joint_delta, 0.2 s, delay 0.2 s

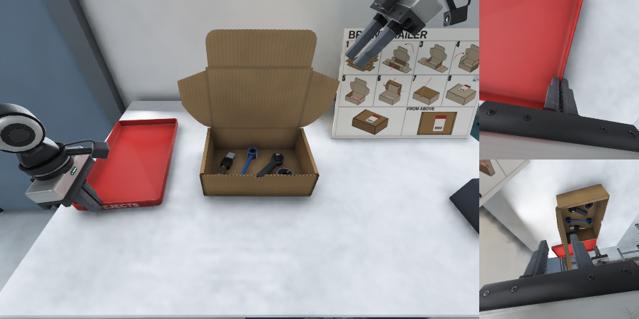R joints 110 32 -105 41 -46 95 -78, 581 -242 1060, 0 50 -87, -100 0 0, 38. L joints 68 75 -78 114 85 -80 -46, 377 317 823, 0 -10 -99, -100 -9 0, 3. Torso joints 346. Base. Head 0 45. Camera 121 0 1221, 70 0 -71, 0 -100 0

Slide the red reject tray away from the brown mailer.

R499500500499500500500500 L534378502327468442452497 B500500500
